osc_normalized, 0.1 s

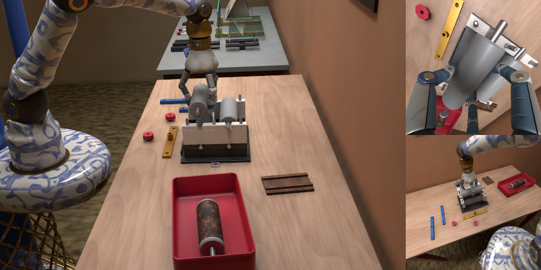R 436 282 146, 1 -1 -100, 94 34 0, 64, tips 0 -40 150, 35 19 147, -36 19 147. Base. Camera 934 -811 627, -38 81 -44, 92 39 -6

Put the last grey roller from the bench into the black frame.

[0.000, 0.002, -0.004, 0.000, 0.000, 0.000, 0.30, 0.000, 0.000, 0.000, 0.000, 0.000, 0.000, 0.000, 0.000, 0.000, 0.000, 0.000, 0.000]
